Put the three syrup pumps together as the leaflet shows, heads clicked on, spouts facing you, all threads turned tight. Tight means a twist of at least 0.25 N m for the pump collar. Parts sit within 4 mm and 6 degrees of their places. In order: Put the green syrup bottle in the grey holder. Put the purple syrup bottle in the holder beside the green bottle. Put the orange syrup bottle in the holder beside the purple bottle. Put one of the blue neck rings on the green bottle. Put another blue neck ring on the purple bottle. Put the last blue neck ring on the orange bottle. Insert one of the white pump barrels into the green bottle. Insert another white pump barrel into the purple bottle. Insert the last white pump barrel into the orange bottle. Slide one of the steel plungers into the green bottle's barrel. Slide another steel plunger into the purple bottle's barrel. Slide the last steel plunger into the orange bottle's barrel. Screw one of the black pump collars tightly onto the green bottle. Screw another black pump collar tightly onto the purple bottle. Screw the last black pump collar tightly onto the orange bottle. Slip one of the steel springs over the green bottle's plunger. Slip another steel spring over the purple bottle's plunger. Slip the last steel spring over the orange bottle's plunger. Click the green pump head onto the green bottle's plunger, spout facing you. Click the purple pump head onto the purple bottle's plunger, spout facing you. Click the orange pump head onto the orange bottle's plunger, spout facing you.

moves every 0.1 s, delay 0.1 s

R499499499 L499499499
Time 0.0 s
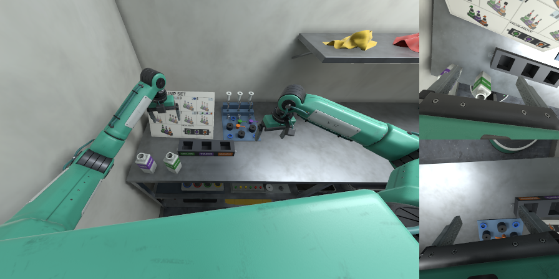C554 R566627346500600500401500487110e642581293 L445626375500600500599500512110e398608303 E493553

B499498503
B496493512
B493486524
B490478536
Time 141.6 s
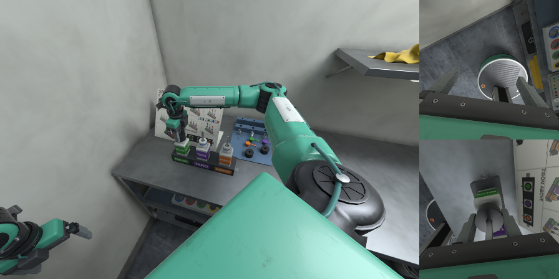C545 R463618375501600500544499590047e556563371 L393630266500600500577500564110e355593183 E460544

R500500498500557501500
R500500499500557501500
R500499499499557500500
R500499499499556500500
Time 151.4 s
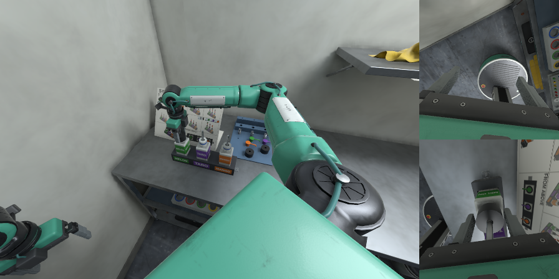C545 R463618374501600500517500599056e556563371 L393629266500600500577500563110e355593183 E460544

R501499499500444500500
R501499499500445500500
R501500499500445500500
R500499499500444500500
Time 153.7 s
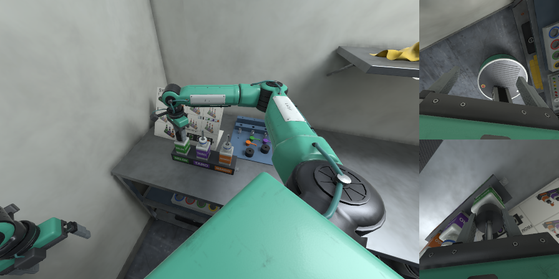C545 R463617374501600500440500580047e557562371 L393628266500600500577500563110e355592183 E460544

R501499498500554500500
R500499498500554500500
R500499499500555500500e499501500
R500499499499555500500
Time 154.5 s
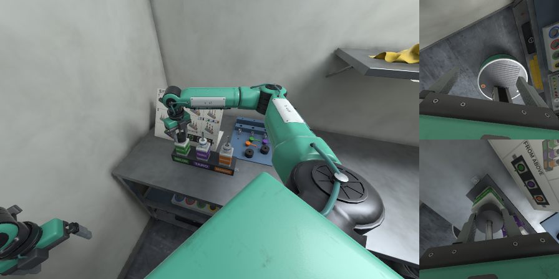C545 R463619374501600501578499562047e557564371 L393629266500600500577500564110e355593183 E460544

R500499499499522500500
R501499499500522500500
R500499498500523501500
R501499498500525501500
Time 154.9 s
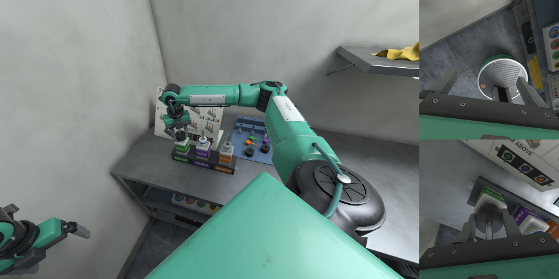C545 R463617374501600500595499531047e556562371 L393627266500600501577500564110e355592183 E460544

R500499498500525501500
R500499498500522500500
R500499499500517500500
R500499499500511500500
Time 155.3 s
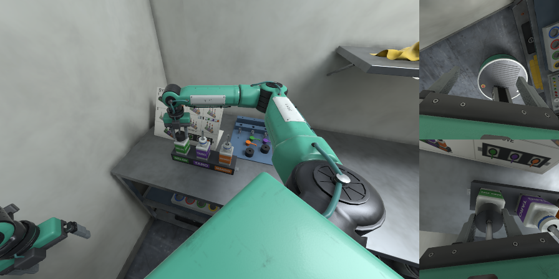C545 R463618374501600500600499500047e556562371 L393628266500600500577500563110e355592183 E460544

hold
hold
R500499499500502500515
hold
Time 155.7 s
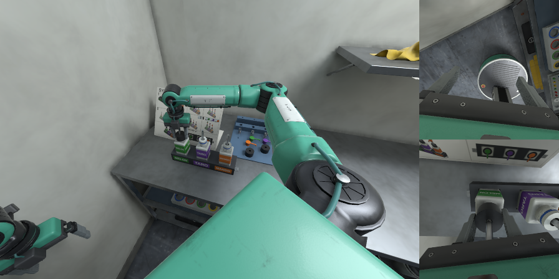C545 R463618374501600500600499492047e556563371 L393628266500600500577500564110e355592183 E460544

hold
hold
R501497499
R501488499
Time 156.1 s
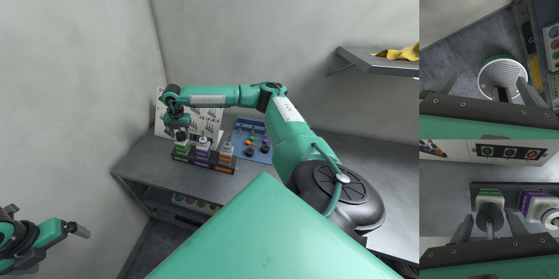C545 R463618374501600500600499491062e557563371 L393628266500600500577500564110e355592184 E460544

R501477499
R501468499
R500465499
R501465499
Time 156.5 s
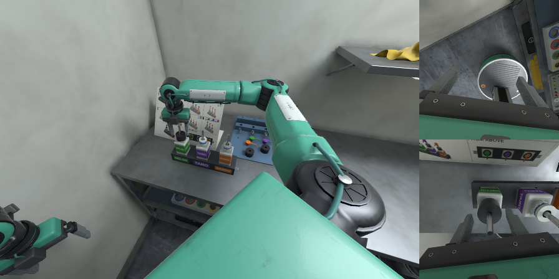C545 R463609374501600500600499491062e556560371 L393628266500600500577500563110e355592183 E460544

R503466499
R511472500500499500500
R522481501500498500500
R540494502500497500500
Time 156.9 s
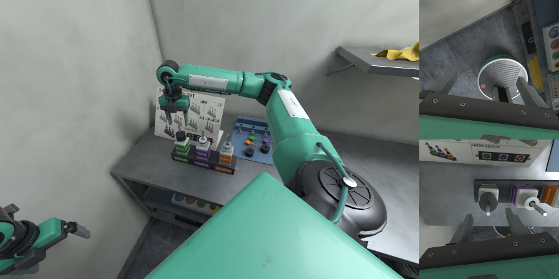C545 R465596374501600500600499491062e557554371 L393628266500600500577500564110e355592184 E460544

R555505503500495500500e551503489
R562515504500494500500e557504484
R562521504500492500500
R559528505500490500500
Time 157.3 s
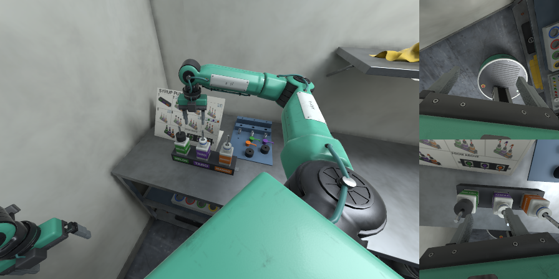C545 R485598376500600500600500498062e577556366 L393628266500600501577500563110e355593183 E460544

R555531507500488500500
R552535506500485500500
R552537505500483500500
R553538502500481500500
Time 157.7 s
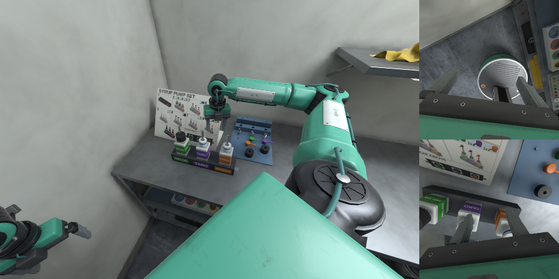C545 R509611379500600500599500516062e600559355 L393629267500600500577500564110e355593183 E460544

R553538499500480500500
R552536497501479500500
R552535496501479500500
R552534495500479500500
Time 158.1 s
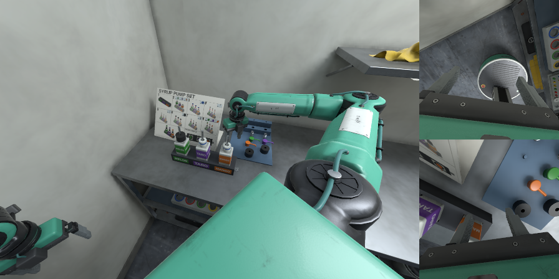C545 R531628380500600500590500543062e616559341 L393629267500600500577500564110e354593183 E460544

R549533495500480500500
R539526496501484500500
R527517497501489500500
R513507497500494499500
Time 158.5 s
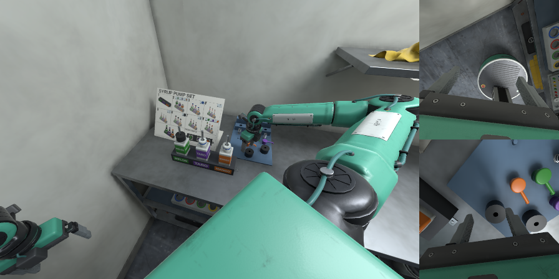C545 R551642378499600500574500567062e625555330 L393629267500600500577500564110e354593184 E460544

hold
R500499499500500500500
Re500504501
hold
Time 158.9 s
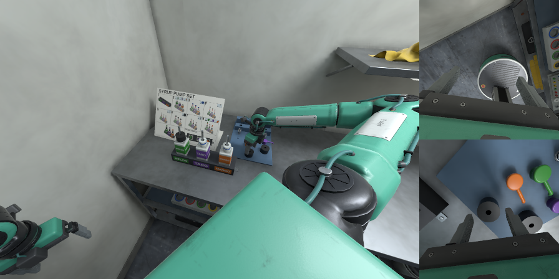C545 R555644378500600500571500571062e627554328 L393629267500600500577500564110e354593184 E460544

hold
hold
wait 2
R499498499
R498498499
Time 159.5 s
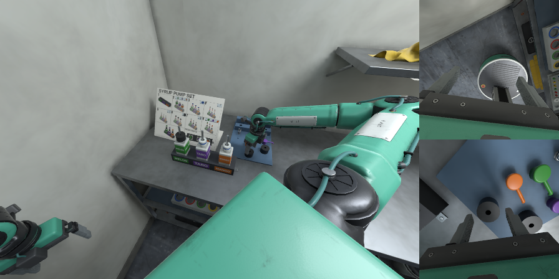C545 R555644378500600500571500570062e627554328 L393628267500600500577500564110e354593184 E460544

hold
hold
hold
R500511498
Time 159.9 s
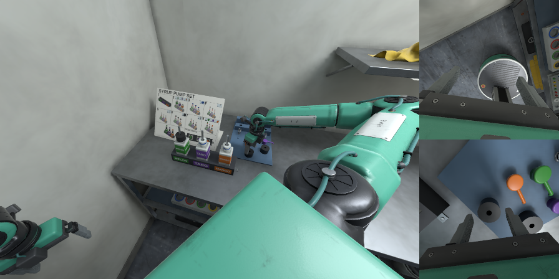C545 R554644378500600500571500570062e626555328 L393629267500600500577500564110e354593184 E460544

R500521498500500499500
R500520499
R500512499
R500505499
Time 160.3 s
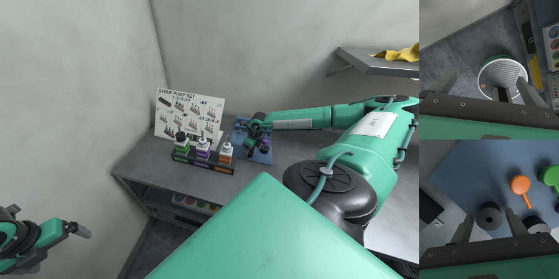C545 R554651378501600500571500571062e625555331 L393629267500600500577500564110e354593183 E460544

R500501499
hold
R500499499500500500476
hold
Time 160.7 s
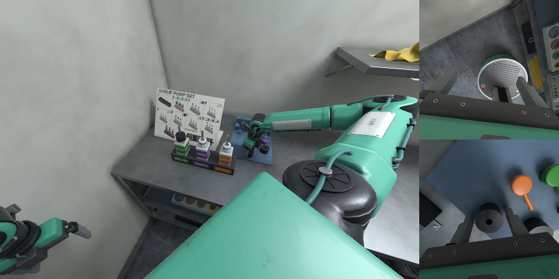C545 R554652378501600500571500570062e624556332 L393628267500600500577500563110e354593184 E460544

hold
hold
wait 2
R499491499500499500500
R497482499500497500500
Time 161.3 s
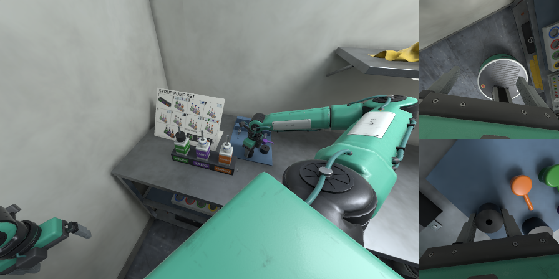C545 R554652378501600500571500570047e624556332 L393628267500600500577500564110e354593184 E460544

R490471499501488500500
R482461499500478500500
R474452499500469500500
R469446500500463500500
